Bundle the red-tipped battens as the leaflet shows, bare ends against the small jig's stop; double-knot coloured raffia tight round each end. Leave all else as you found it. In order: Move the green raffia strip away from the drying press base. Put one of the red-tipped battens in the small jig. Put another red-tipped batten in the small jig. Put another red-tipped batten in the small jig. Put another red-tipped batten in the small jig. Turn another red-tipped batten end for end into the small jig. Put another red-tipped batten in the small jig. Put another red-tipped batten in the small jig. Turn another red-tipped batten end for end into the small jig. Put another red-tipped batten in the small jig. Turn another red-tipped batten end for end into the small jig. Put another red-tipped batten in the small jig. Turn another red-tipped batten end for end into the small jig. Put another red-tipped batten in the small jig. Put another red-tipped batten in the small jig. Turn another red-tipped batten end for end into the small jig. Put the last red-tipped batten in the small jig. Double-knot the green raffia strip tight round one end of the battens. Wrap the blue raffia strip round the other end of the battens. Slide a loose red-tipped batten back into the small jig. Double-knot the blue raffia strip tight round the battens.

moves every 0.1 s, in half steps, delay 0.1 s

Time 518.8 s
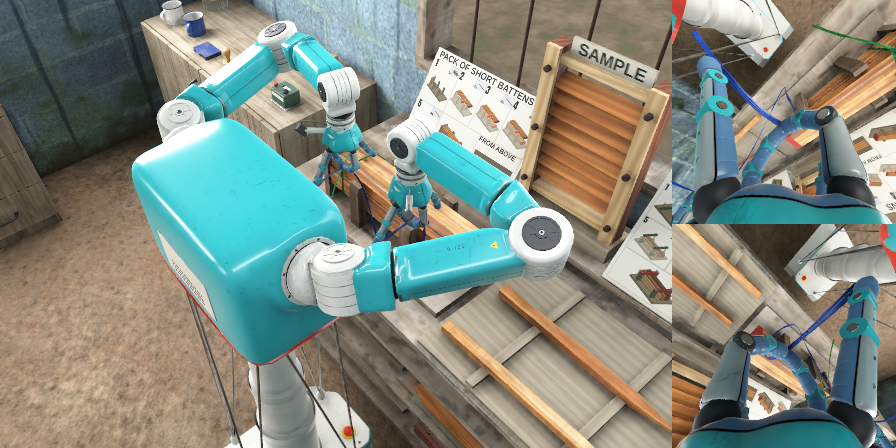C545 R524719470500600500439500579000t500496611i587500616m500507611r421500620e568676414 L490719514500600500439500579000t500506611i583500619m500495610r418500619e456675577

hold
hold
hold
hold
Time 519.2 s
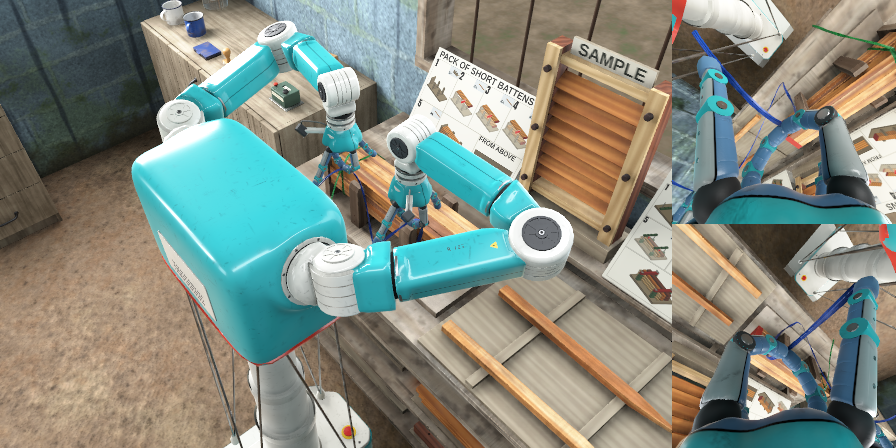C545 R524719470500600500439500579000t500496611i587500616m500507611r421500620e568676414 L490719514500600500439500579000t500506611i583500619m500495610r418500619e456675577

hold
hold
hold
hold
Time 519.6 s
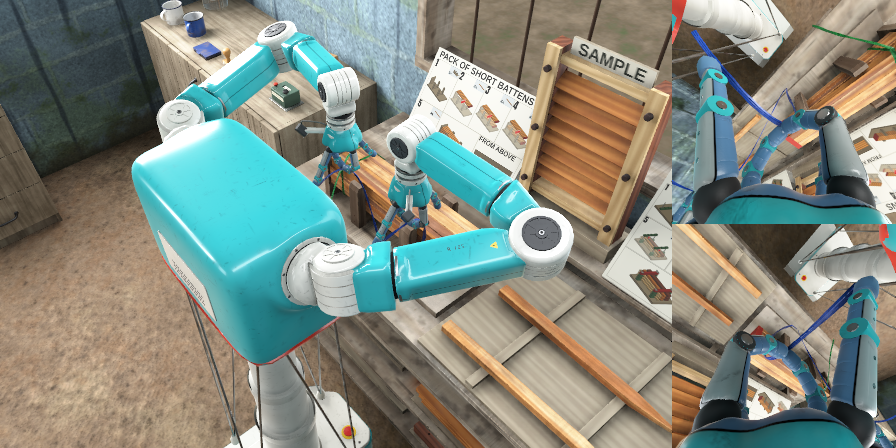C545 R524719470500600500439500579000t500496611i587500616m500507611r421500620e568676414 L490719514500600500439500579000t500506611i583500619m500495610r417500619e456675577

hold
hold
hold
hold
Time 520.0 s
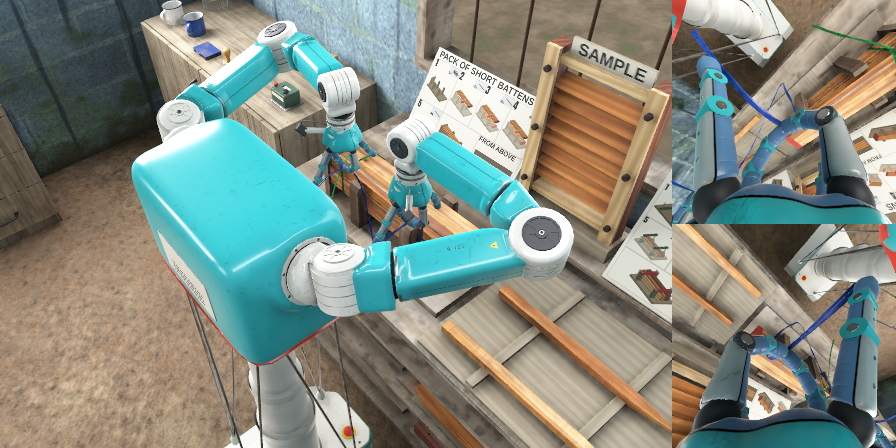C545 R524719470500600500439500579000t500496611i587500616m500507611r421500620e568676414 L490719514500600500439500579000t500506611i583500619m500495610r417500619e456675577

hold
hold
hold
hold
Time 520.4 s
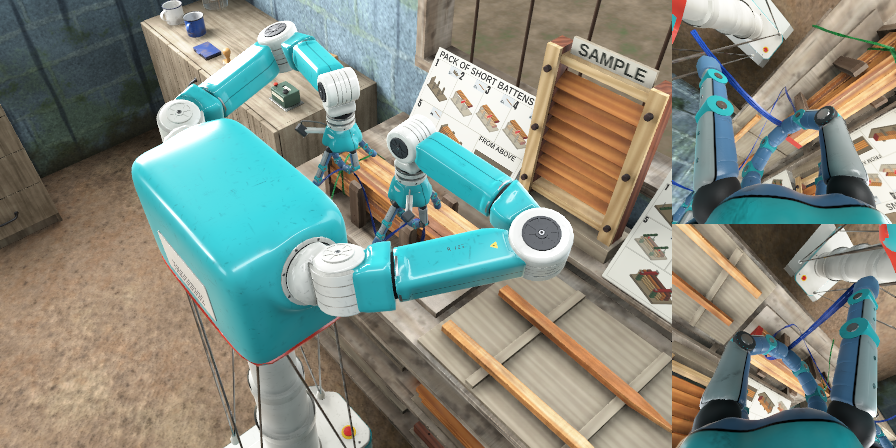C545 R524719470500600500439500579000t500496611i587500616m500507611r421500620e568676414 L490719514500600500439500579000t500506611i583500619m500495610r417500619e456675577

hold
hold
hold
hold
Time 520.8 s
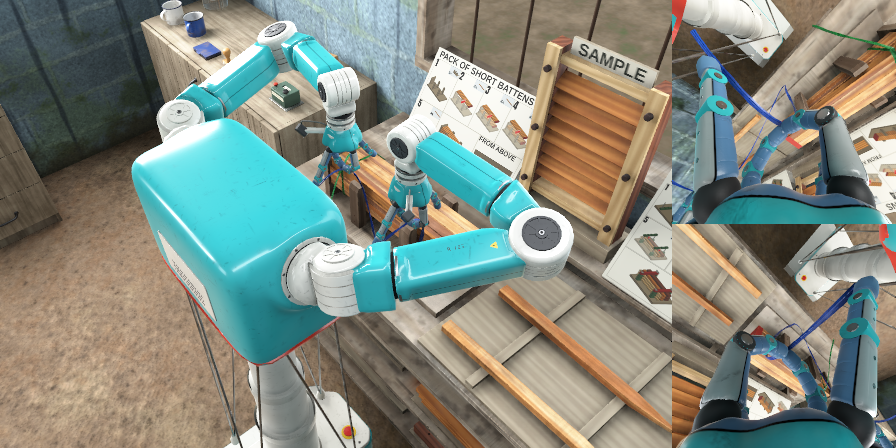C545 R524719470500600500439500579000t500496611i587500616m500507611r421500620e568676414 L490719514500600500439500579000t500506611i583500619m500495610r417500619e456675577

hold
hold
hold
hold
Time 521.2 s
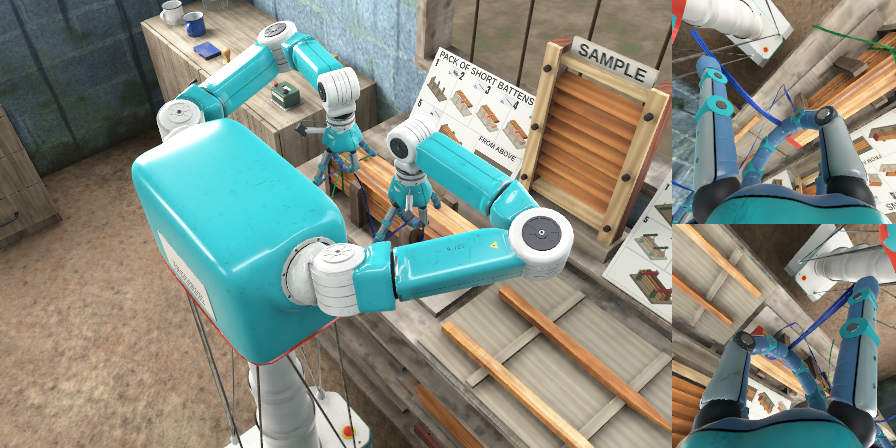C545 R524719470500600500439500579000t500496611i587500616m500507611r421500620e568676414 L490719514500600500439500579000t500506611i583500619m500495610r417500619e456675577

hold
hold
hold
hold
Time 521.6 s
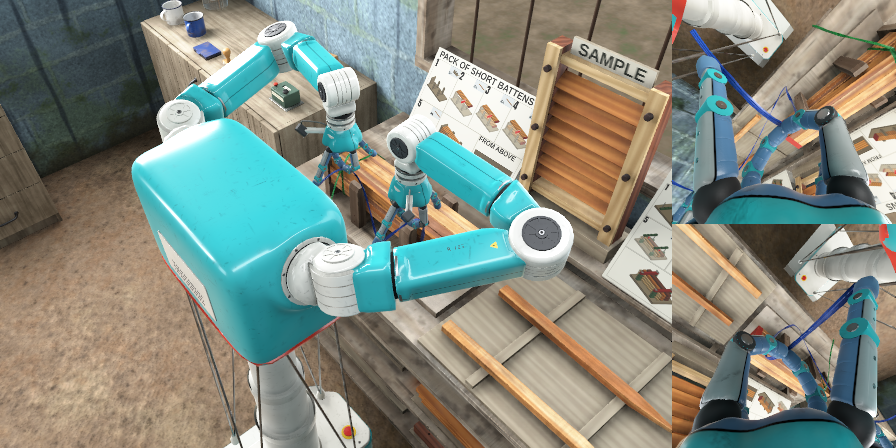C545 R524719470500600500439500579000t500496611i587500616m500507611r421500620e568676414 L490719514500600500439500579000t500506611i583500619m500495610r417500619e456675577

hold
hold
hold
hold
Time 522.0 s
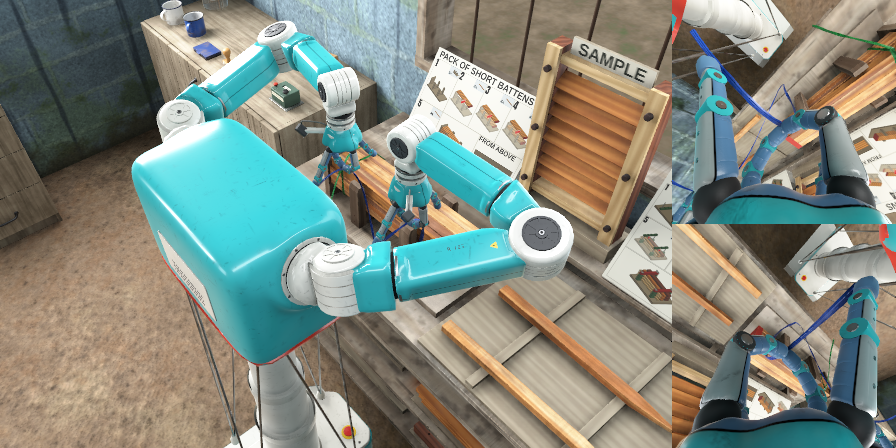C545 R524719470500600500439500579000t500496611i587500616m500507611r421500620e568676414 L490719514500600500439500579000t500506611i583500619m500495610r417500619e456675577

hold
hold
hold
hold
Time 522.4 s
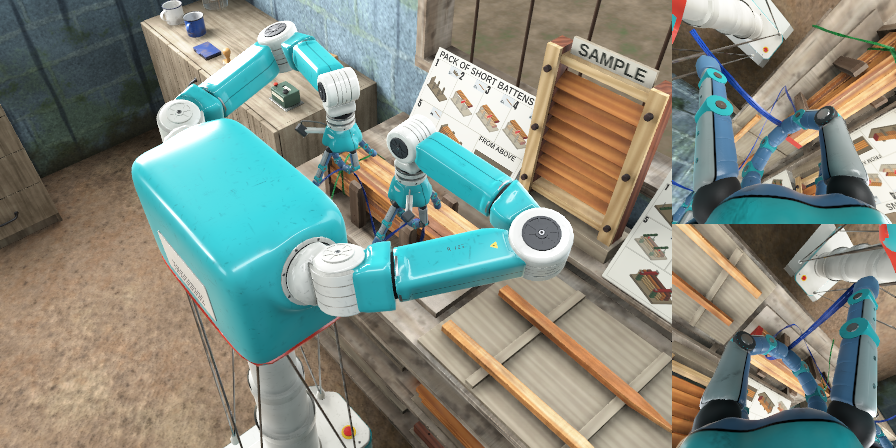C545 R524719470500600500439500579000t500496611i587500616m500507611r421500620e568676414 L490719514500600500439500579000t500506611i583500619m500495610r417500619e456675577

hold
hold
hold
hold
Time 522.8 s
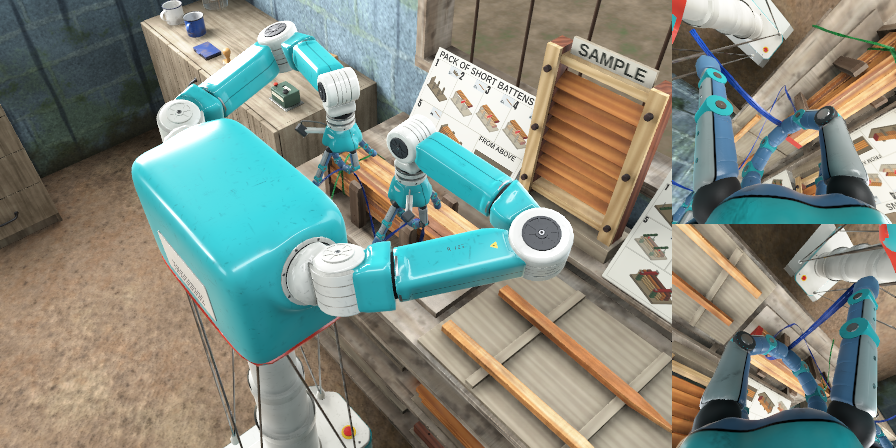C545 R524719470500600500439500579000t500496611i587500616m500507611r421500620e568676414 L490719514500600500439500579000t500506611i583500619m500495610r417500619e456675577

hold
hold
R531490478503500497500 L507494483500502500500
R566482456506498494500 L519490467
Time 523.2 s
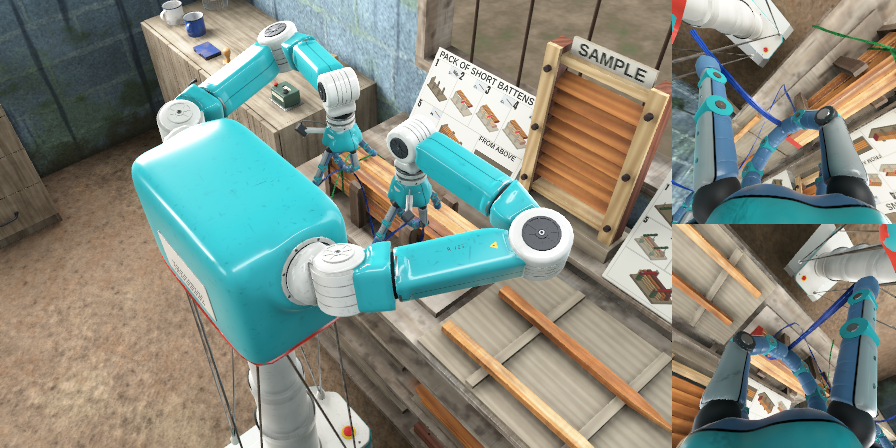C545 R524718470500600500439500579000t500496611i587500616m500507611r421500620e568676414 L490719514500600500439500579000t500506611i583500619m500495610r417500619e456675577

R578482443506498492500 L524490457500502500500
R577482446506498492500 L523490459500502500500
R575480453506498492500 L521490466500504500500
R576480456506498492500 L522490465
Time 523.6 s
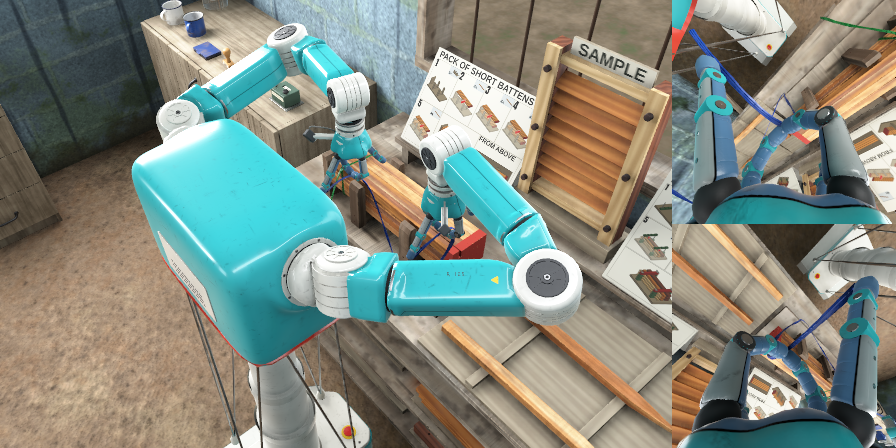C545 R541715458506600505438500579000t500496611i587500616m500507611r421500620e566675393 L496717505500600500441500580000t500506611i583500618m500495610r417500619e463674570

R583482469507498489500 L523490461500502500500
R585486489509498489500 L523490459500504500500
R581490522511498488500 L522492464
R574496548510500486500 L522494464499506498500
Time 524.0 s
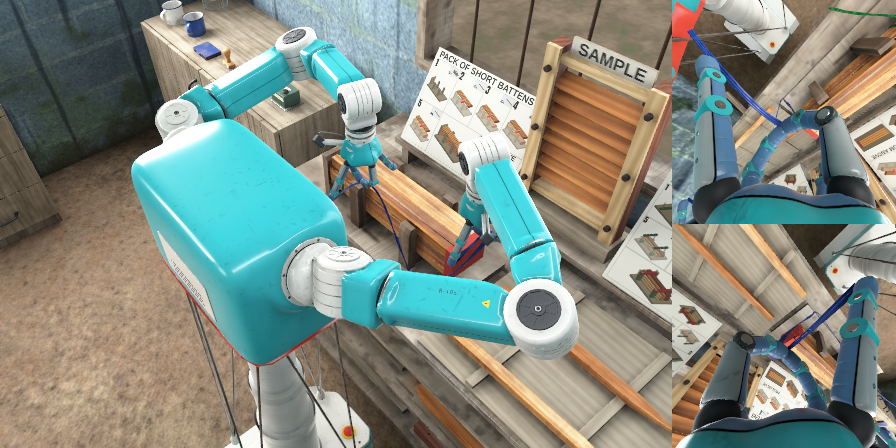C545 R560712453513599511437500578000t500496611i587500616m500507611r421500620e560674378 L501715497499600500443500582000t500506611i584500618m500495610r417500619e468672562

R572498559510500486500 L522498464499508498500
R570498561512500486500e517514541 L521504462500510500500
R568498560512500486500e515510539 L519508462500514500500
R568496560512500486500 L517510463499516498500
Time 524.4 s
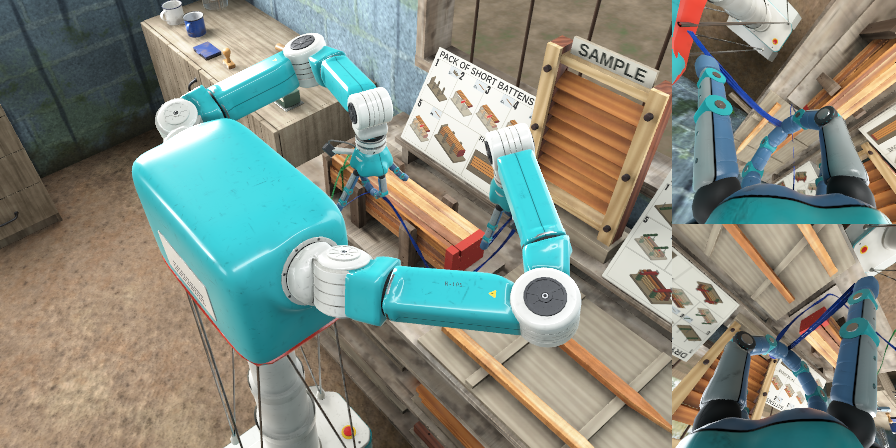C545 R576712466523596519437500577000t500496611i587500616m500507611r421500620e564678385 L506716489500600500449500586000t500506611i584500618m500495610r416500618e473672554

R568496560510500486500 L517512463499516498500
R570498561512500486500 L518514465500514500500
R570498561513500487500 L510508478500510500500
R565498557511500488500 L501508491
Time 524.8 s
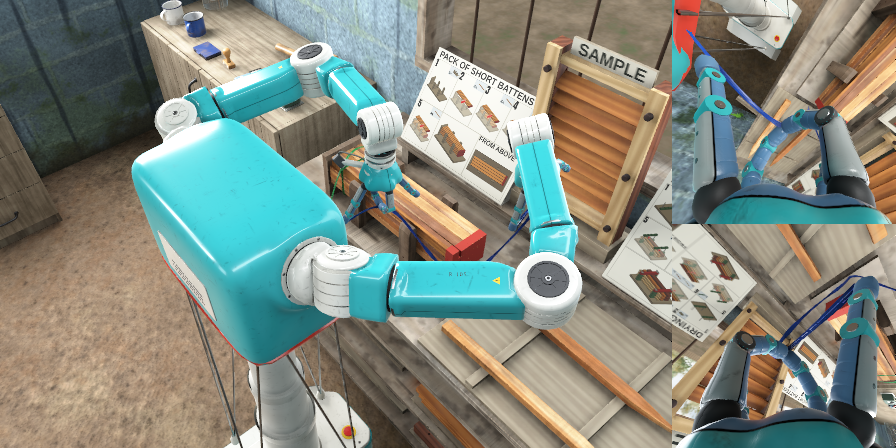C545 R593712479532591526437500577000t500496611i587500616m500507611r421500620e567681395 L510719482500600500458500591000t500506611i584500618m500495610r416500618e477674546

R536500541508500491500 L496538499
R510504524504500494500 L492576501
R500506513 L491594497
R497506511501502497500 L492598496
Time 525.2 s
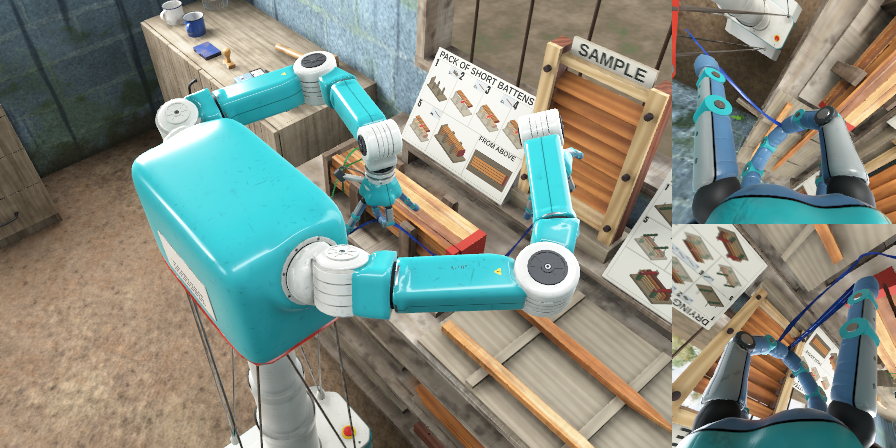C545 R600713487537588530437500577000t500496611i587500616m500507611r421500620e568683402 L509731481500600500459500591000t500506611i584500618m500495610r416500618e478679546

R496506514 L493598498
R496506514501500497500 L492596501e500548500
R498506513 L491596499
R497506511502500499500 L491594497
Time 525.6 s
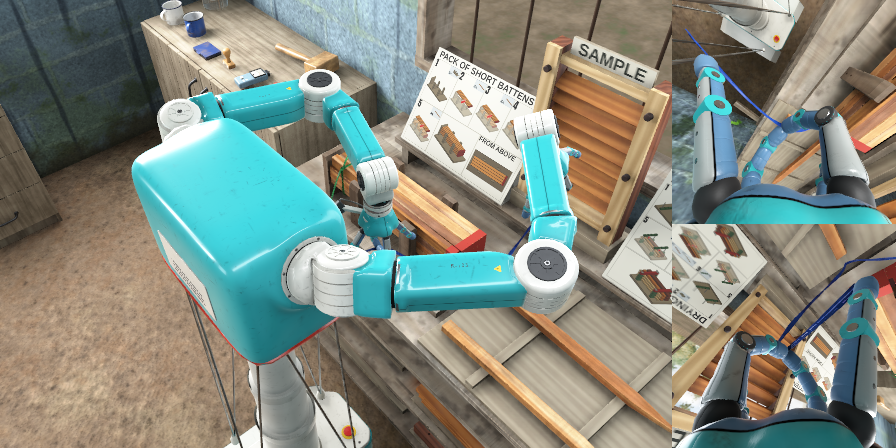C545 R600714490538587530437501578000t500496611i587500616m500507611r421500620e569684405 L508750481500600500459500591000t500506611i584500618m500495610r416500618e478691547

R496506514504500499500 L491594499
R496506514 L494596500
L494596500
L493588498
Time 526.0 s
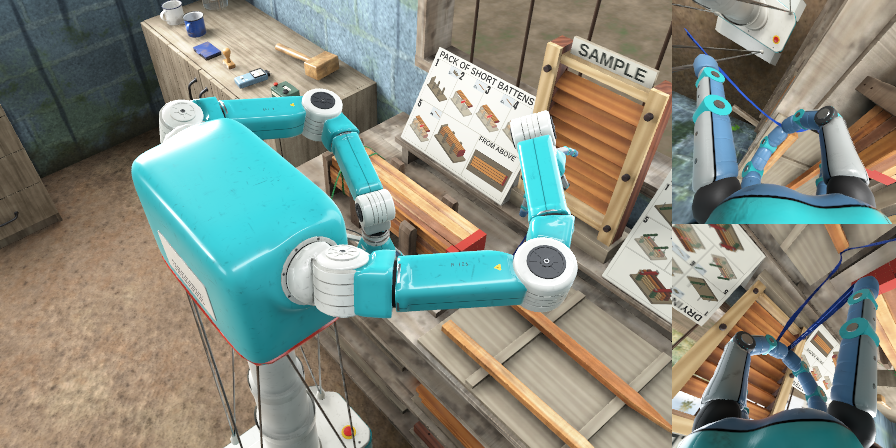C545 R600717493539587532437500578000t500496611i587500616m500507611r421500620e569686407 L506771481500600500459500591000t500506611i584500618m500495610r416500618e477703546

L493554498
hold
L499498498
hold
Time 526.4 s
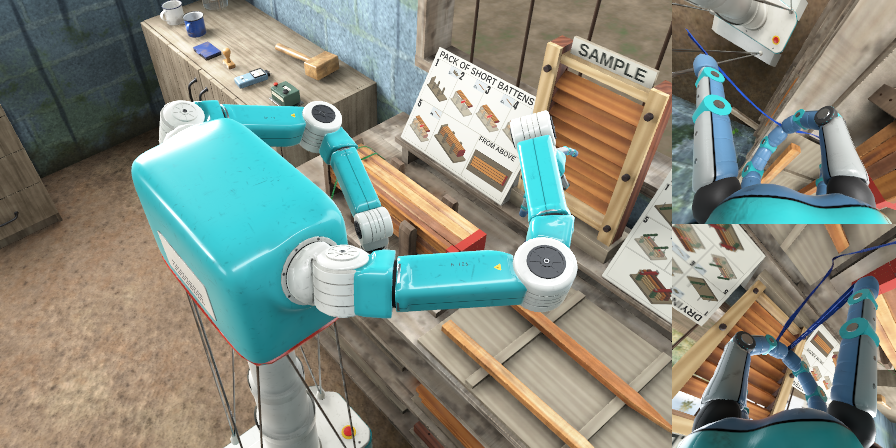C545 R600717493539587532437500578000t500496611i587500616m500507611r421500620e569686407 L505784481500600499459501591000t500506611i585500618m500495610r416500618e476710544

hold
hold
hold
hold
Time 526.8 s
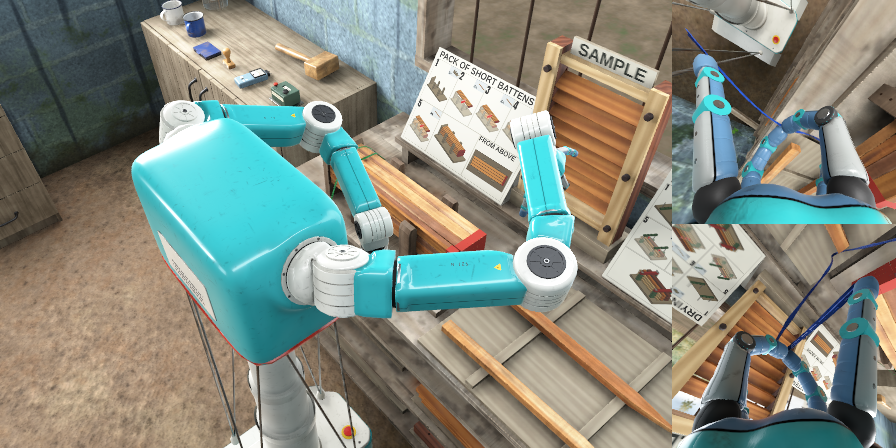C545 R600717493539587532437500578000t500496611i587500616m500507611r421500620e569686407 L505784481500600499459501591000t500506611i585500618m500495610r416500618e476710544

hold
hold
hold
hold
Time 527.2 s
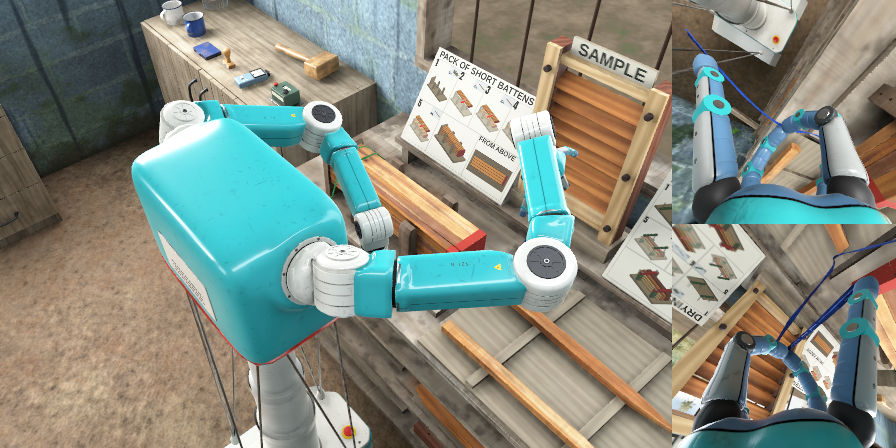C545 R600717493539587532437500578000t500496611i587500616m500507611r421500620e569686407 L505784481500600499459501591000t500506611i585500618m500495610r415500618e476710544

hold
hold
hold
hold
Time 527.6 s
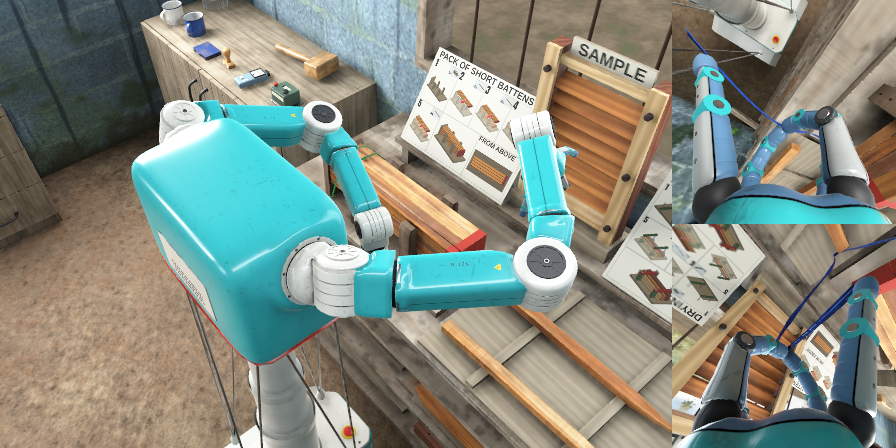C545 R600717493539587532437500578000t500496611i587500616m500507611r421500620e569686407 L505784481500600499459501591000t500506611i585500618m500495610r415500618e476710544

hold
hold
hold
hold
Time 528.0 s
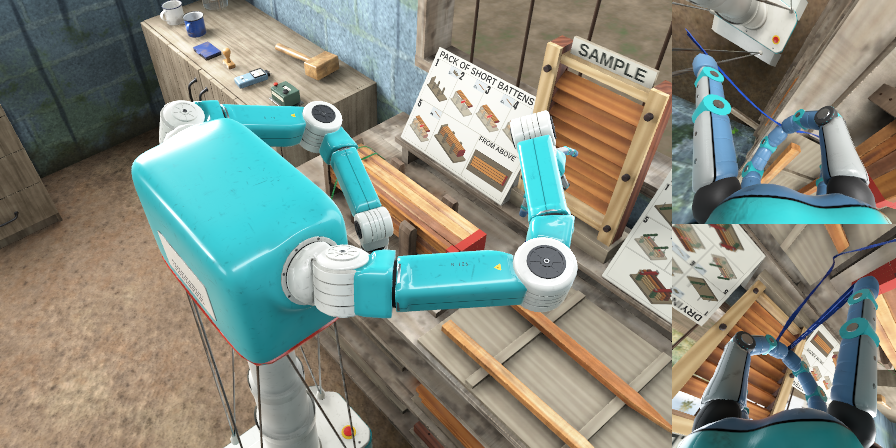C545 R600717493539587532437500578000t500496611i587500616m500507611r421500620e569686407 L505784481500600499459501591000t500506611i585500618m500495610r415500618e476710544

hold
hold
hold
hold
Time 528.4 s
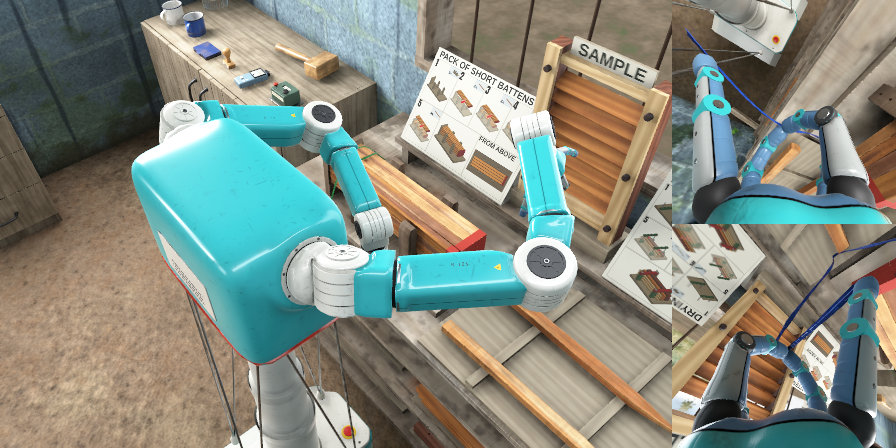C545 R600717493539587532437500578000t500496611i587500616m500507611r421500620e569686407 L505784481500600499459501591000t500506611i585500618m500495610r415500618e476710544

hold
hold
hold
hold
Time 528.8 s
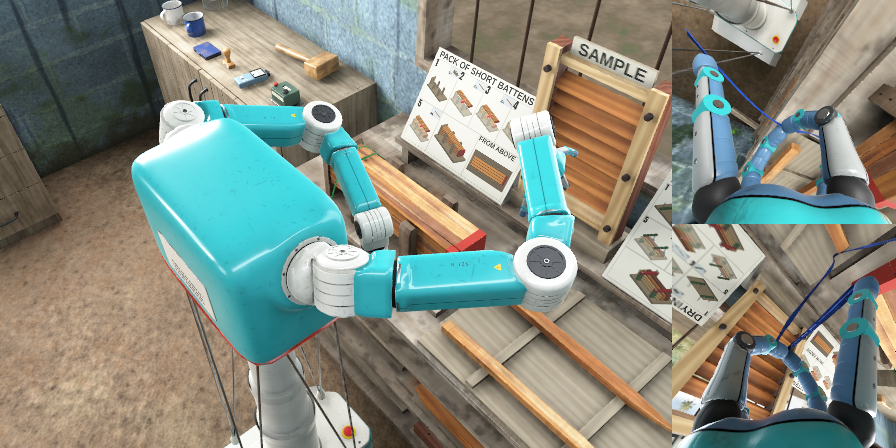C545 R600717493539587532437500578000t500496611i587500616m500507611r421500620e569686407 L505784481500600499459501591000t500506611i585500618m500495610r415500618e476710544

hold
hold
R480496523 L492524507502492499500
R463494550 L486548515502484499500
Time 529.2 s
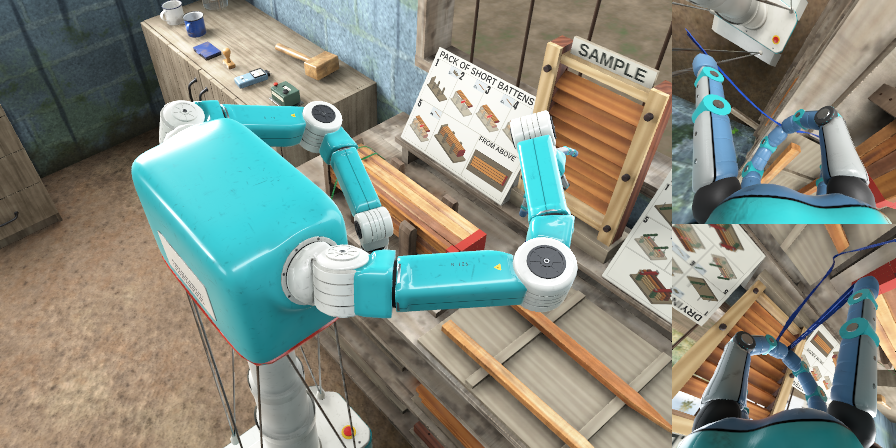C545 R600717494539587532437500578000t500496611i587500616m500507611r421500620e569686407 L505785481500600500459500591000t500506611i585500618m500495610r415500618e476710544

R456494560 L482558523500480500500
R456494558 L481556525498478501500e484530516
R457494556 L479548526500476500500
R457494556e491490556 L479538528500474500500
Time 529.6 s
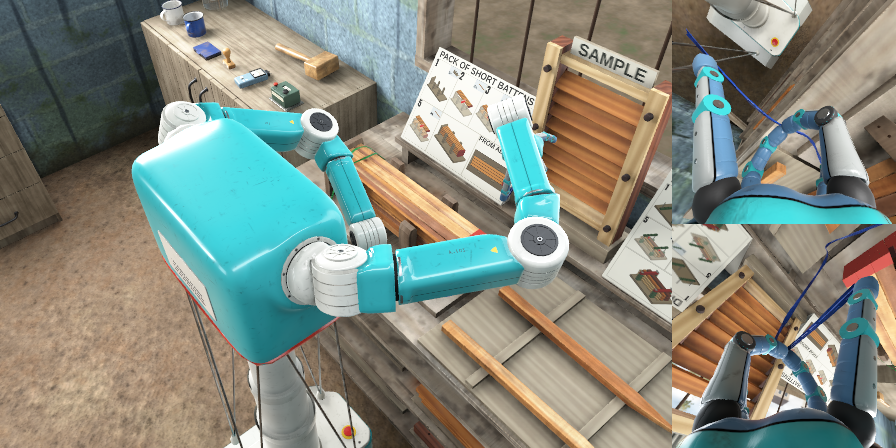C545 R591716507539587532437500578000t500496611i587500616m500507611r421500620e569686418 L501797486500600500445500583000t500506611i585500618m500495610r415500618e473717546

R455494556 L487520519500484500500
R453494555 L496506506500494500500
R451498549498500501500
R448500546
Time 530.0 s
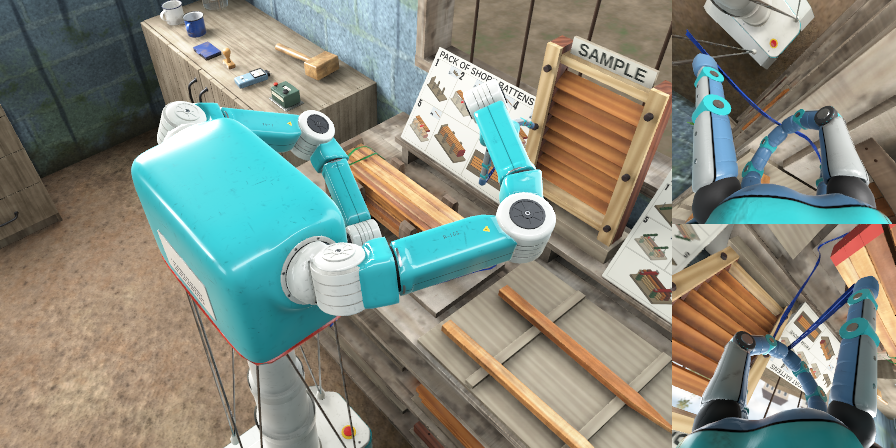C545 R581716520539587531437500578000t500496611i587500616m500507611r421500620e566684431 L499802489500600500437500577000t500506611i585500618m500495610r415500618e470720549

R444498548
R443498546501500502500 L498496501
R445500545499500503500
R445500545
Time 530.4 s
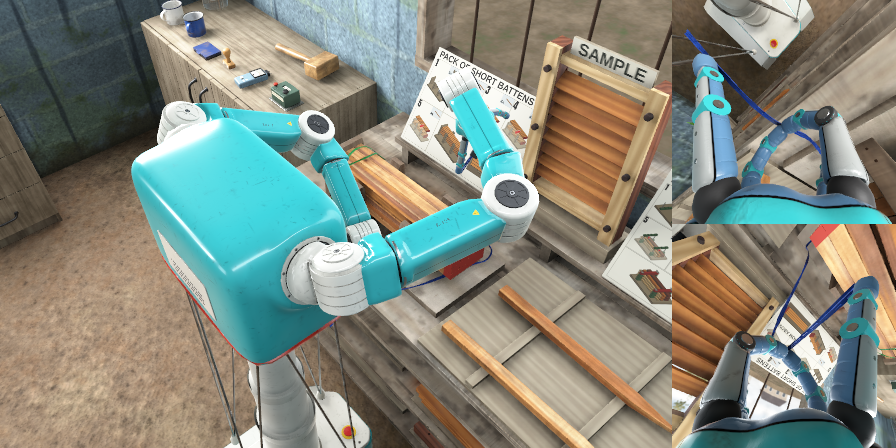C545 R570716530537588531437500578000t500496611i587500616m500507611r421500620e562684443 L499802489500600500437500577000t500506611i585500618m500495610r415500618e470720549

R443500546
R446500542498498501500
R466498526
R487496506500500500500
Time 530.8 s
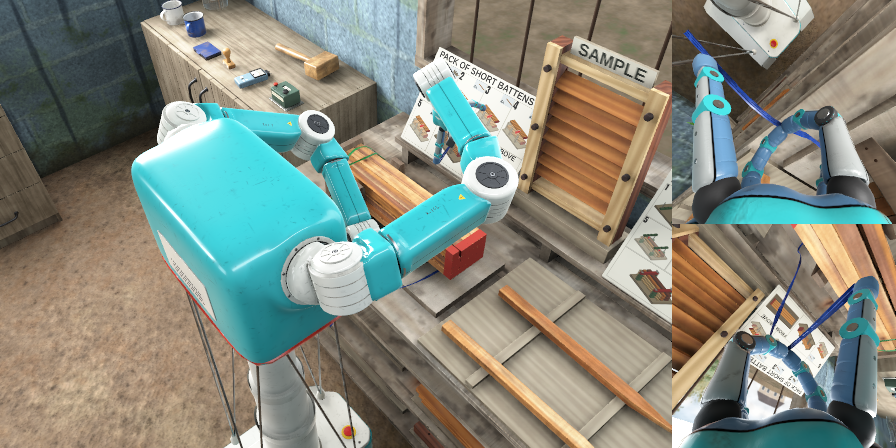C545 R560717539537588530437500577000t500496611i587500616m500507611r421500620e556683454 L499802489500600500437500577000t500506611i585500618m500495610r415500618e470720549

hold
hold
hold
hold
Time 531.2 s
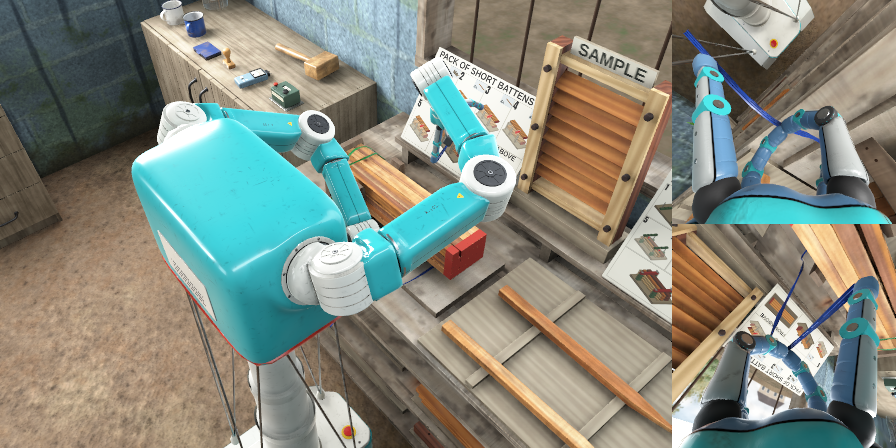C545 R558717540537588529437500578000t500496611i587500616m500507611r421500620e555683456 L499802489500600500437500577000t500506611i585500618m500495610r415500618e470720549

hold
hold
hold
hold
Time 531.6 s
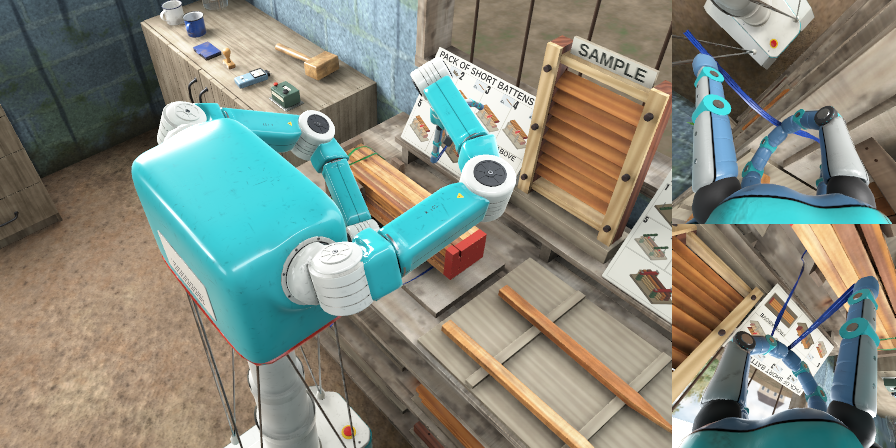C545 R558717540537588530437500577000t500496611i587500616m500507611r421500620e555683456 L499802489500600500437500577000t500506611i585500618m500495610r415500618e470720549

hold
R485504480497500503500 L505516503
R471512461496500506500 L509534508
R464514455494500508500 L509540510
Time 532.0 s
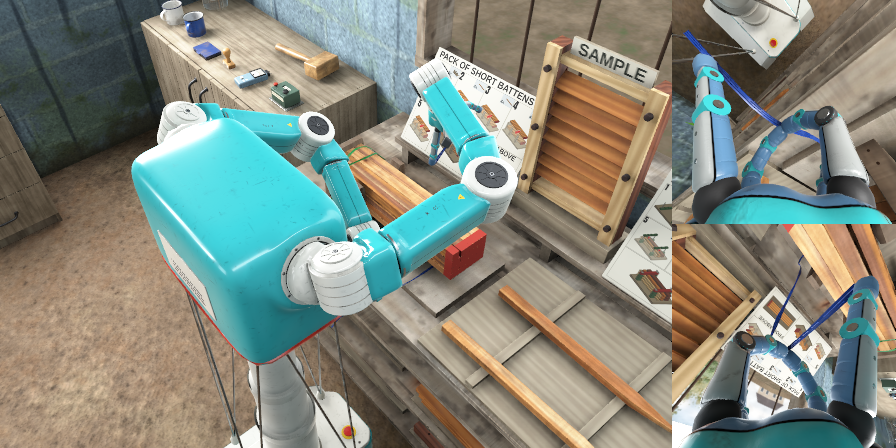C545 R556718538535589528437501577000t500496611i587500616m500507611r421500620e555684455 L500804490500600500437500577000t500506611i585500618m500495610r415500618e470721549

R462514455494500508500 L511538509
R463520457494500508500 L508534506
R466524459494500506500e511510482 L506528504
R466524459492500507500
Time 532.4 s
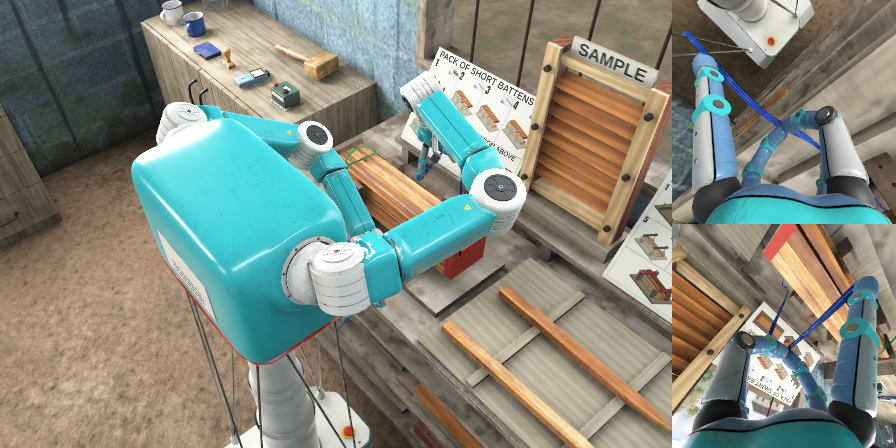C545 R548722528530592525437500577000t500496611i587500616m500507611r421500620e558687450 L502813491499600500437500577000t500506611i585500618m500495610r415500618e469726547

R466524460492500509500 L500502500m500504498
R469522464494500508500
R476520470496500506500
R484510482497500503500
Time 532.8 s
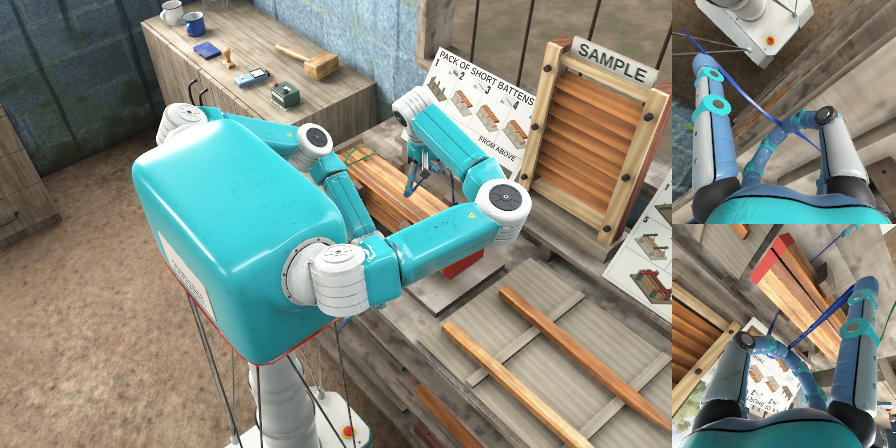C545 R541728520525595521437500577000t500496611i587500616m500507611r421500620e560690447 L503814492500600500437500577000t500506611i585500618m500496610r415500618e468727546

hold
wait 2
Li502500498r497500498
Lt500501499i504500497m500499499r496500497
Lt500508500i509500493m500490501r492500493
